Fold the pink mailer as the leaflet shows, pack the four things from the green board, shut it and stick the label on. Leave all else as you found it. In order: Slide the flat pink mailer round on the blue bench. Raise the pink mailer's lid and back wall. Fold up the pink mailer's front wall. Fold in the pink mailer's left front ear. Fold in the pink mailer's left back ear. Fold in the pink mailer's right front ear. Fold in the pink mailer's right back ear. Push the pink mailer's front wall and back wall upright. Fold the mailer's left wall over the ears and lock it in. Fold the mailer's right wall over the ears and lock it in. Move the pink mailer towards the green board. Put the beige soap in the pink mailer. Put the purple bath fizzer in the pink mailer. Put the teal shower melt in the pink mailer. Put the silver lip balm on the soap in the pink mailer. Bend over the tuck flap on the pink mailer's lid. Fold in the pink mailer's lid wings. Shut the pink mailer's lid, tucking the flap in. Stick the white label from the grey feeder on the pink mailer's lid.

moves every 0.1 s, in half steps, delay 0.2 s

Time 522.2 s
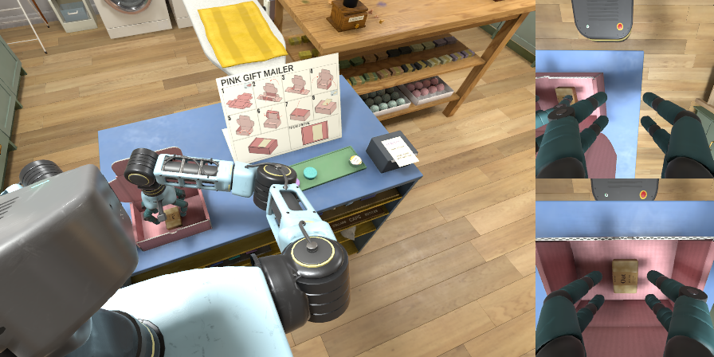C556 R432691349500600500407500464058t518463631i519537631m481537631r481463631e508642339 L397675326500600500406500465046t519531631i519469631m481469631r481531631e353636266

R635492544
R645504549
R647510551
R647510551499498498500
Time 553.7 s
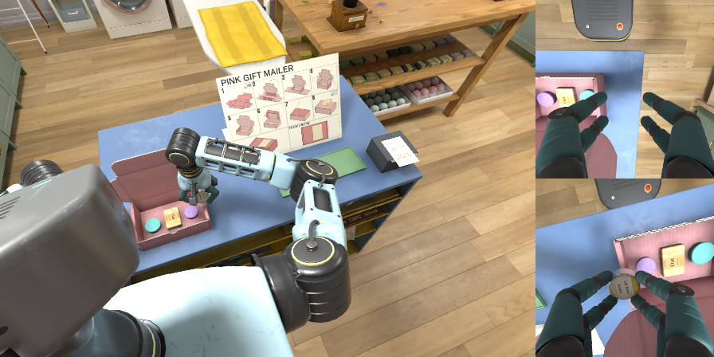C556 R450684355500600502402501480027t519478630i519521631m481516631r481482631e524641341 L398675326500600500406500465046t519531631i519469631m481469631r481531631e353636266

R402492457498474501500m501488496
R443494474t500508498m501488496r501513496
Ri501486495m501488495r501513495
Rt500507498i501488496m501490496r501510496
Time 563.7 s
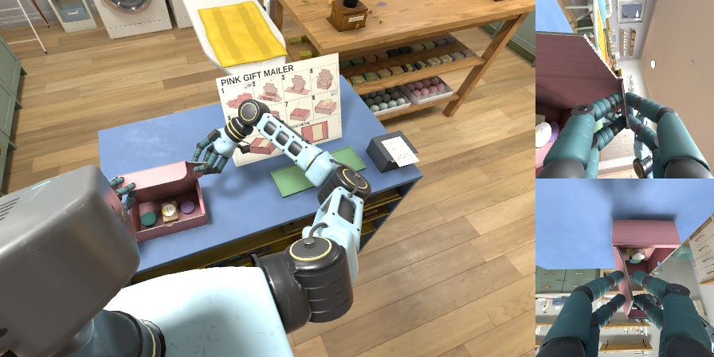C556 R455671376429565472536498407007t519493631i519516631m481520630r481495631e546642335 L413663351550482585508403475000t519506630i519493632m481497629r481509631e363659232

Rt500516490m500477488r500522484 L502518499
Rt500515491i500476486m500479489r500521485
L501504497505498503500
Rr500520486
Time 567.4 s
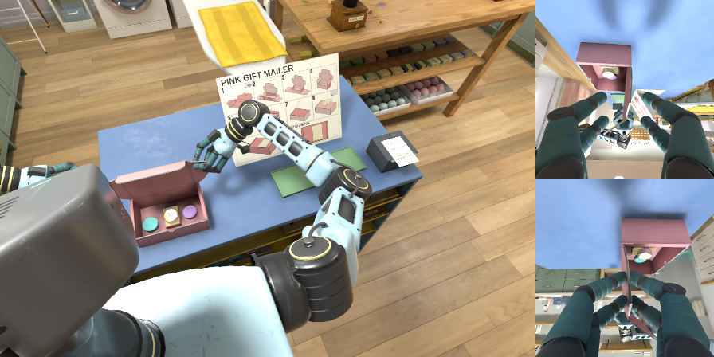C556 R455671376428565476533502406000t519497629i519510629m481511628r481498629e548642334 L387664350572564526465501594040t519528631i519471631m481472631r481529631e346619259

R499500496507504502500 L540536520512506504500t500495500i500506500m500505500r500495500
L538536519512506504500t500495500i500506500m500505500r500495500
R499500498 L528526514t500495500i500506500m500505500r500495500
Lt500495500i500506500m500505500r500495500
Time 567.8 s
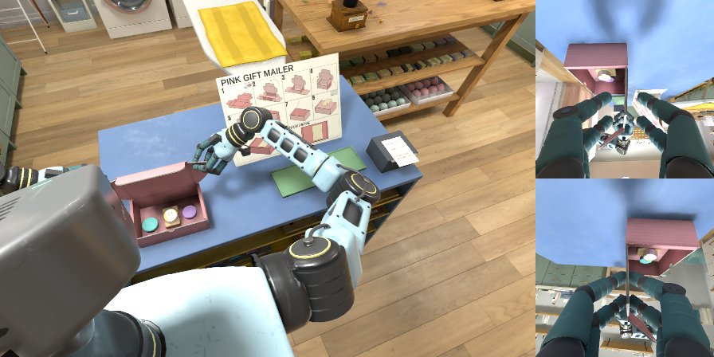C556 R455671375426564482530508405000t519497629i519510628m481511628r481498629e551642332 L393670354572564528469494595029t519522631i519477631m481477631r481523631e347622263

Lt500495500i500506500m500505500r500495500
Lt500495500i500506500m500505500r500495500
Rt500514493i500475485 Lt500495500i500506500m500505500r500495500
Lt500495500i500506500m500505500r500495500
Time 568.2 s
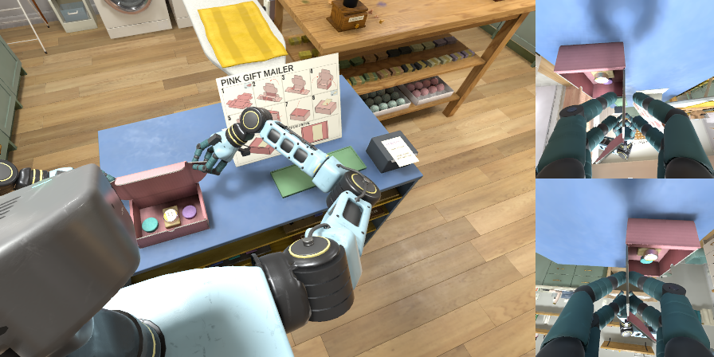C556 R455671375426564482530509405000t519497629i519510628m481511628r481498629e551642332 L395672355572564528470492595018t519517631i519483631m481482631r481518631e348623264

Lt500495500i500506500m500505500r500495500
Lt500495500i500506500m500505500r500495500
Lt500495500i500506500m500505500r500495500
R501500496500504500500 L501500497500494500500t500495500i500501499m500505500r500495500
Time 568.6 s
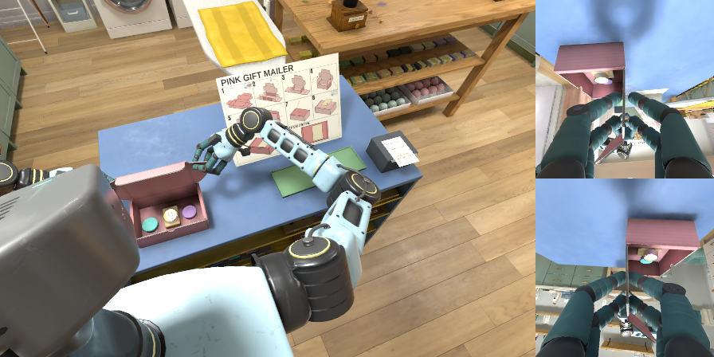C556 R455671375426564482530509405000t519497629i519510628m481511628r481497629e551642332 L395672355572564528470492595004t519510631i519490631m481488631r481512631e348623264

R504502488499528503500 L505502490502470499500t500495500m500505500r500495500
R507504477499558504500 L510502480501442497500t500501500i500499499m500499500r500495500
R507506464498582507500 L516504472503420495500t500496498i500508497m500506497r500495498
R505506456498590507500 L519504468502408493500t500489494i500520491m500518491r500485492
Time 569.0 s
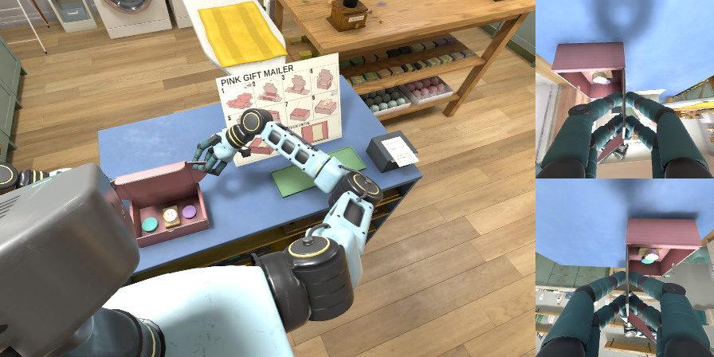C556 R455671375424564490519508402000t518497630i519510628m481511628r481497629e555642330 L395672354568564537459492591001t519507632i519490631m481491632r481507631e346622259

R499504458497586509500 L522504472503412491500t500480489i500528484m500528483r500476484
R494504462497578509500 L524502477503422491500t500478487i500528482m500531480r500474482
R489504466497574509500t500516491i500477486r500519489 L529500480504428488500i500526483r500476484
R483504468499578509500 L532500483505424490500e506548485
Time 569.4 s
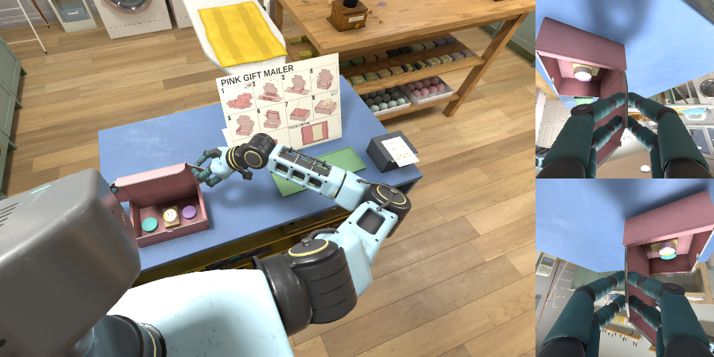C556 R456672370426562525474508404000t518496630i519509628m481511628r481498629e565640322 L397673350545562564422492563000t518508631i519495630m481491631r481504630e343618248

R479502469499586511500 L536500488505414490500t500479488m500530481
R475502470500594513500 L536498494508404491500
R472502473501600515500t500517489i500478487m500481490r500524483 L536496501511398490500m500527483r500474483
R468502475503602516500 L537498503516398491500
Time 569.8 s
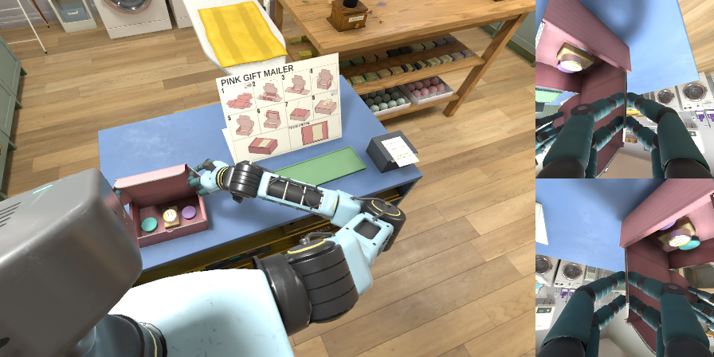C556 R455672366437560550442506419000t518496630i519509628m481510627r481497629e563647319 L401673348522561576406494533000t518507631i519494630m481494630r481506630e343623246

R470504472508598516500e348598459 L537498498520402491500
R475508468514582518500 L535504491527418493500
R484514463523562520500 L532508481533438498500
R493520460534538520500 L527516472542462505500
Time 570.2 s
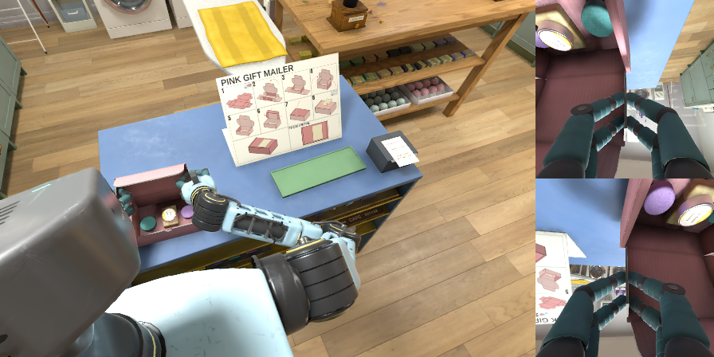C556 R451673363470553579407501464000t518497629i519509628m481510627r481497629e539668311 L405674348479554581403499476000t519507631i519494630m481494630r481507630e354641261

R501526460544518519500 L522522465547480510500
R506532460550506517500 L518528465553492514500
R507536464552500517500t500516491 L516532465554498516500e522536482
R508538466552498517500 L515536470554500518500
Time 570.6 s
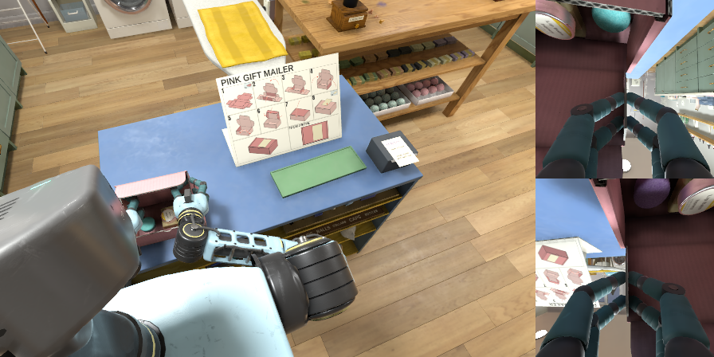C556 R451675358480537591402497479000t518497629i519509628m481510628r481497629e536672306 L408676345464538585408503460000t519507631i519494630m481494630r481507630e359649263

R505538471547498516500 L514534472550502517500i500527482r500473483
R503528478535498512500 L510526480538502513500
hold
hold
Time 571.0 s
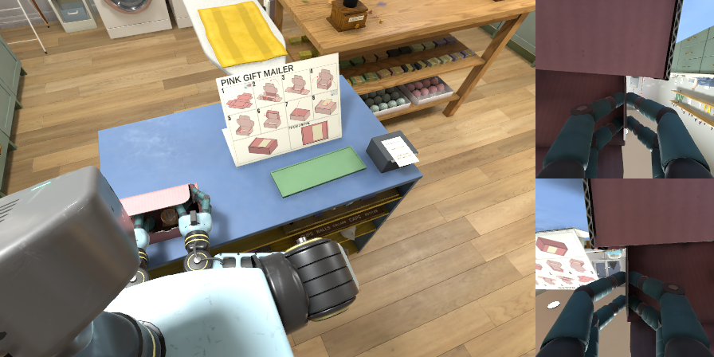C556 R452680354478510597402494479000t518496629i519509628m481510627r481497629e540672302 L409681341461511592408506461000t519507631i519494630m481494630r481507630e363654261

hold
hold
hold
R499500496 L503498497t500485492i500520488m500519489r500479488
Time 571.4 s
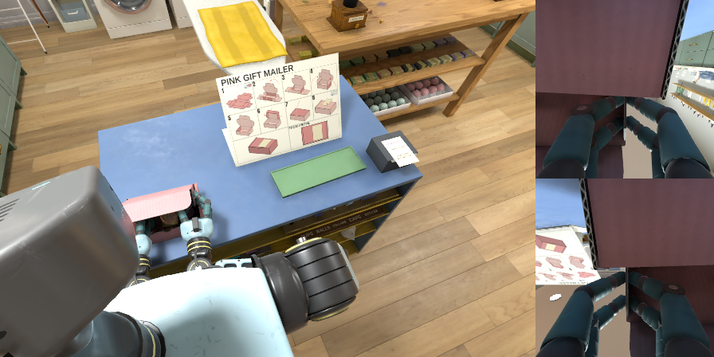C556 R452681353478504597403493478000t518496629i519509628m481510627r481497629e540672301 L410682339462504592408507462000t519507631i519494630m481494630r481507630e364656260

L503498495t500496498i500506497m500506497r500494497
L502498493t500501500i500499500m500499500r500501500
L503498489t500503500i500497500m500497500r500503500
Rt500515491i500477486m500480488r500523484 L504500480t500505500i500494500m500495500r500505500
L508502466t500511500i500488500m500489500r500511500
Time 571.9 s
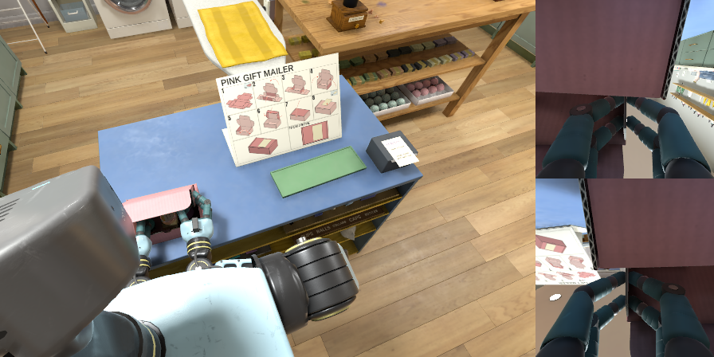C556 R452681353477504597403493478000t518496629i519509628m481510627r481497629e540672301 L410682339462504592408507462000t519509631i519493630m481493630r481509631e364656260

L509504444500502500500t500511500i500490501r500511500
L505502427500506500500t500509499r500506500
L469496426500522500500t500503499e438450438
L429488439497538499500t500498500r500499500e401398410
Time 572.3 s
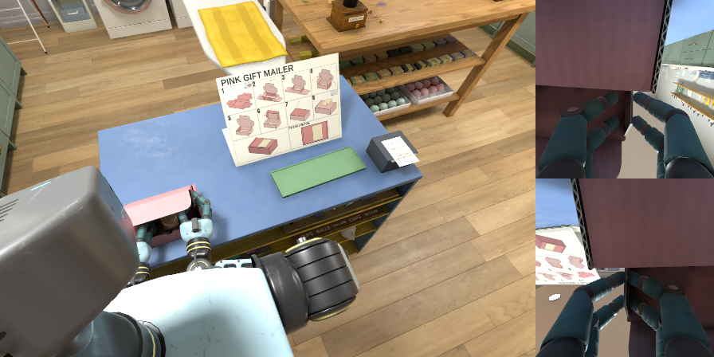C556 R452681353477504597403494477000t518496629i519509628m481510627r481497629e540672301 L411682333463504593408507462021t519520631i519483631m481483630r481519631e364657258

L405478472480546492500m500499501e389354398
L403474506458542487500
L416468538437532481500
L433462558425524476500
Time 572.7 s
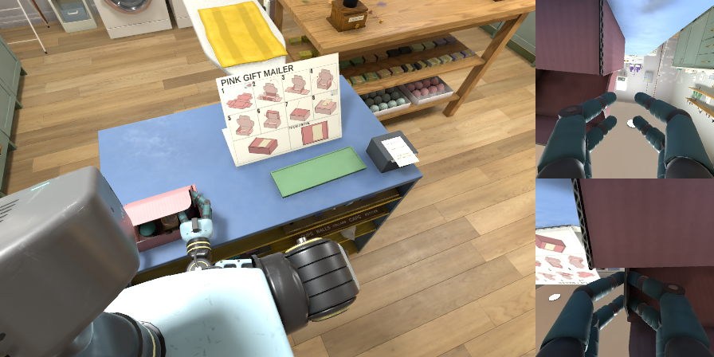C556 R452681353477504597403494477000t518496629i519509628m481510627r481497629e540672301 L401681326480509598402507480022t519520631i519481631m481481631r481519631e352646247

L459450562422518473500
L483436556422516469500
L513420546423516464500
L537408536420514461500
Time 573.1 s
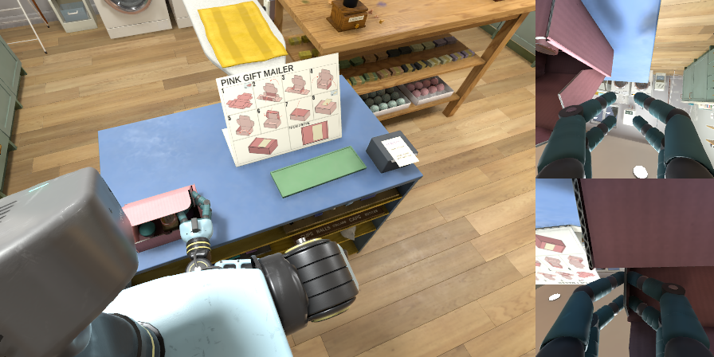C556 R452681353477504597403494477000t518496629i519509628m481510627r481497629e540672301 L390677334495547588401511488022t519519631i519481631m481481631r481519631e343625236

L564406528420512461500e503434598
Re500498500 L583414523420512461500e514438620
L601436519425510464500
L615462517429508469500
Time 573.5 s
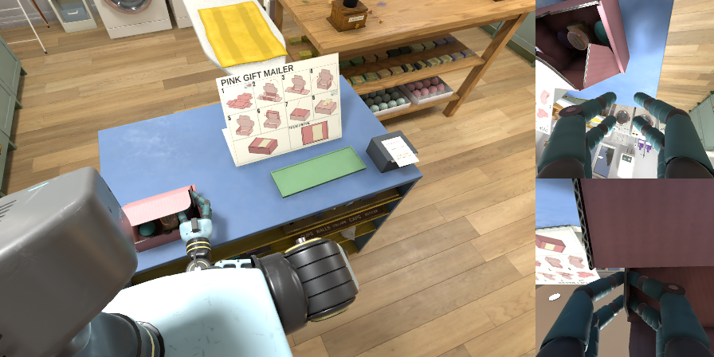C556 R452681353477504597403494478000t518496629i519509628m481510627r481497629e540672301 L395665340511577563404525486022t519519631i519481631m481481631r481519631e342614244

L623484516434504473500
L626498518437502474500
Re500502500 L626504520439502476500e577502631
L624508520439502476500e586510621
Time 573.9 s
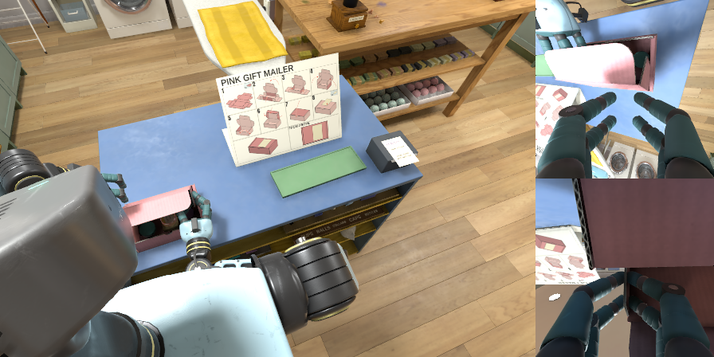C556 R452681353477504597403494478000t518496629i519509628m481510627r481497629e540672301 L414659343529592527409535477022t519519631i519481631m481481631r481519631e349608270

L601516513463500485500e565508584
L566526502492500496500
L533530491523500505500
Ri500478487m500479487r500522485 L513526483539500510500
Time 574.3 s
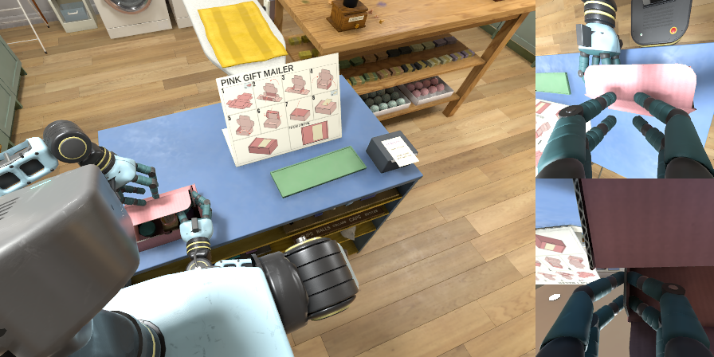C556 R452682353477504597403494478000t518496629i519509628m481510627r481497629e540672301 L429661345538593504412537469022t519519631i519481631m481481631r481519631e359608283

L506516485537500509500
hold
L503506495
hold
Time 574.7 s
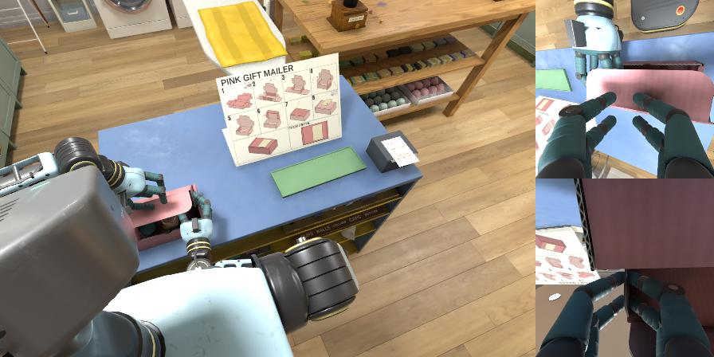C556 R452682353477504597403494478000t518496629i519509628m481510627r481497629e540672301 L432664344533592521411537475020t519518630i519481631m481481631r481519631e357608282

Lt500502501
hold
Rt500514492i500480488m500481489r500520487
R501498497t500506497i500491496m500491496r500510495 Lt500503502
R503498495t500499500i500501500m500501500r500499500 Lt500504502
R505498490t500498500i500503500m500503500r500497500
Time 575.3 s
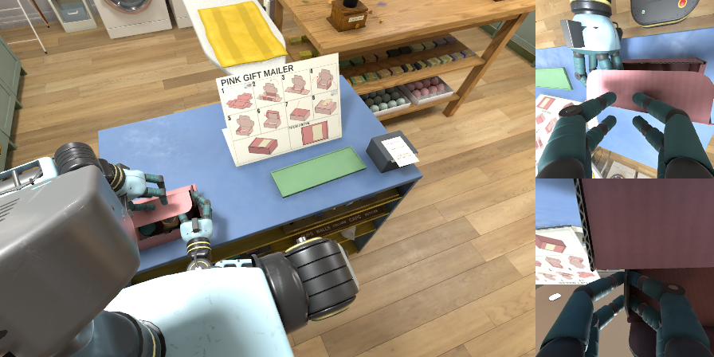C556 R452682353477504597403494478000t518496629i519509628m481510627r481497629e540672301 L432664344533592522410537476020t518517630i519481631m481481631r481519631e357608281

R508500480t500496500i500504500m500504500r500496500
R515502461t500487500i500512501m500512502r500486501
R524504439t500485500i500510502m500516503r500484501 Lt500505501
R548502442500488500500t500487500i500506502m500518503r500488501e563476494
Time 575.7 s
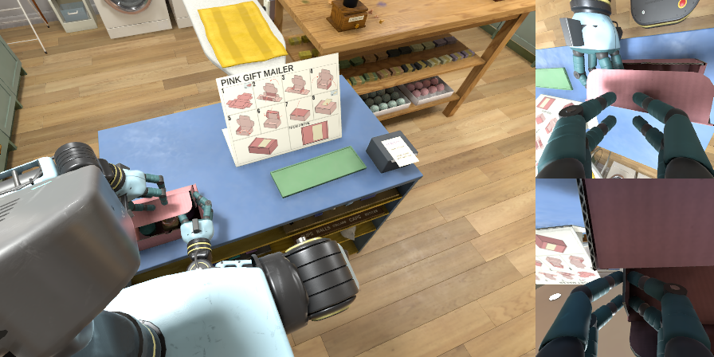C556 R453682352477504597403494478005t518491630i519512628m481514627r481493629e541672300 L432664343533592522411537476020t519518631i519481631m481481631r481519631e357608281

R578494462500472500500t500495501i500502502m500514503r500494501
R592492499491456499500t500500501i500501501m500503501
R589490534479448499500m500495501
R563496564458448495500m500490500
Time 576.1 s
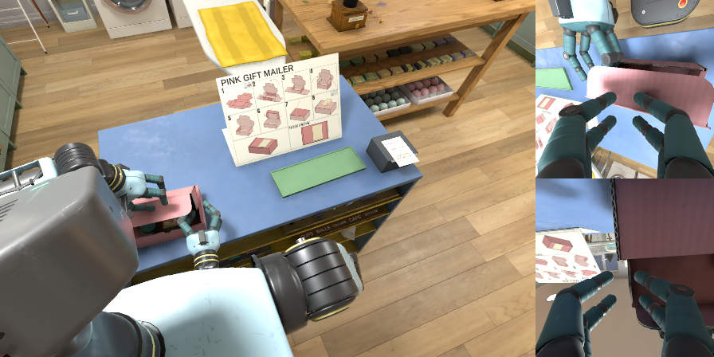C556 R460682344470504595405494470027t518477631i519520631m481532631r481480631e555666301 L432665343533592522411538476022t519519631i519481631m481481631r481519631e357608281

R532502584440452490500m500491500
R508508594426456486500
R496508596419458484500 Lt500502501
R490506592419462484500e508396569 Lt500501501
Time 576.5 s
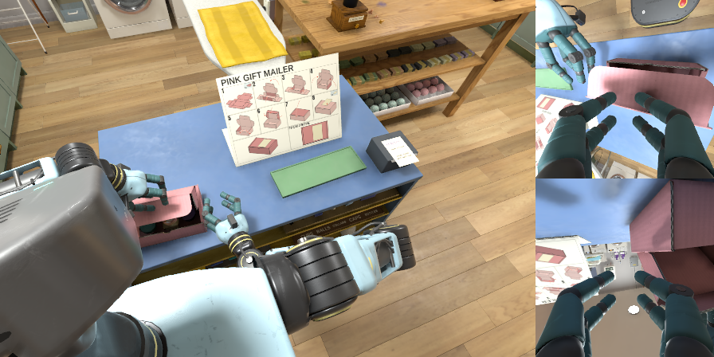C556 R469683354446525581416488448026t518479631i519521631m481523631r481479631e572644310 L432665344533592522411538476023t519520631i519481631m481481631r481519631e357608281

R484502587424466487500
R479502583427472490500 Lt500501500
R462506584425478491500
R445512581420484488500
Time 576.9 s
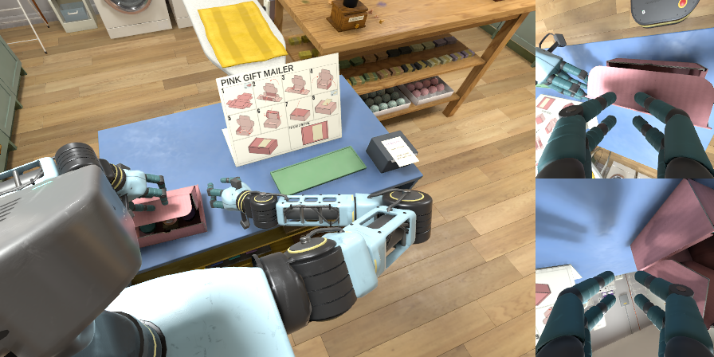C556 R467686367437559551425471441026t518479631i519521631m481521631r481479631e572630321 L432665344533592522411537476023t519520632i519481631m481481631r481519631e357608281

R424520577413488486500 Lt500501500
R407524570410490483500
R399524556413492484500
R393522539421494484500 Lt500501500
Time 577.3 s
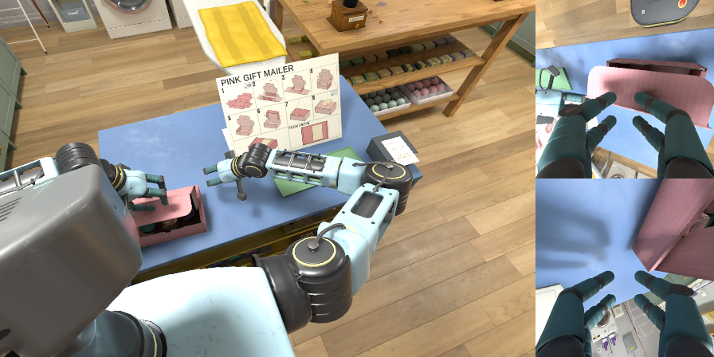C556 R462689379439576523426456449026t518479631i519521631m481521631r481479631e561629332 L432665344532592522410537476023t519520631i519481631m481481631r481519631e357608281

R392520510439496486500 Lt500500501
R391520481455498490500 Lt500500501
R390518460470500491500
R392518447479502492500 Lt500501500
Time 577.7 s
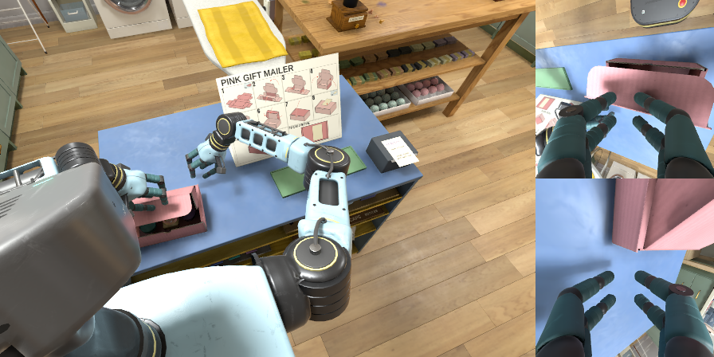C556 R444694386446582482424443469026t518479631i519521631m481521631r481479631e525633344 L432665344532592522410537476022t519519631i519481631m481481631r481519631e357608281

R395516444485502492500
R404516443487502494500
R433512448e439500488
R462506454495500497500
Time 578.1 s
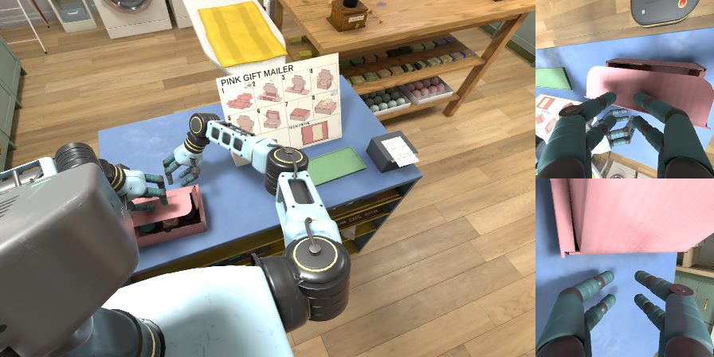C556 R427697379449581472421443477026t518479631i519521631m481521631r481479631e508635342 L432665344533592522410537476021t519519631i519481631m481481631r481519631e357608281

R488502468 Lt500502500
hold
hold
hold
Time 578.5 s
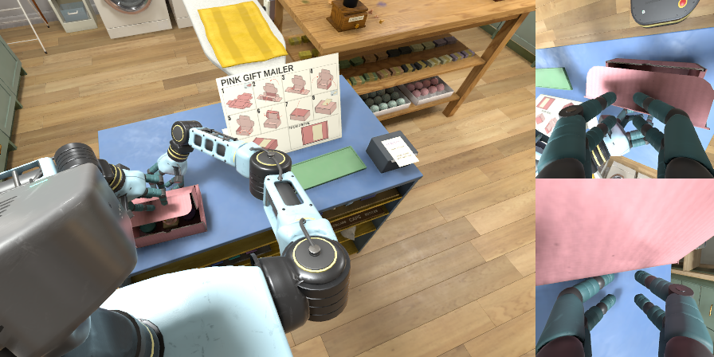C556 R420698372451581469420444478026t518479631i519521631m481521631r481479631e506635342 L432665344533592522411538476021t519519631i519481631m481481631r481519631e357608281

hold
Lt500502501
hold
Ri500501501
R503498497
hold
Rt501500500
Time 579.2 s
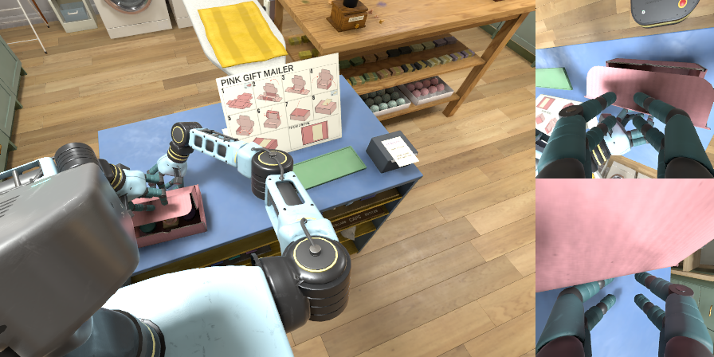C556 R421698372451581469420444478026t518479631i519521631m481521631r481479631e506635342 L432665344533592522411538476021t519519631i519481631m481481631r481519631e357608281

hold
hold
L502504493512502504500
L500508487526502508500
L501510483535504512500
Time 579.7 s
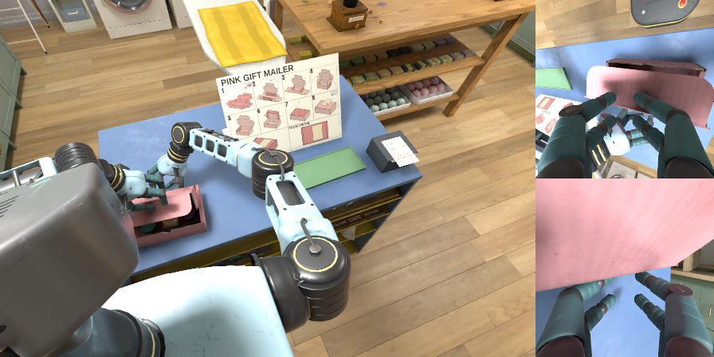C556 R421698372451581469420444478026t519479631i519521632m481521631r481479631e506635342 L432665344533592522411538476021t519519631i519481631m481481631r481519631e357608281

Ri500500499 L500512481538504513500
L501512483540504512500t500504502
L501514485540502512500
Rt500500499 L501516485544502513500t500505502
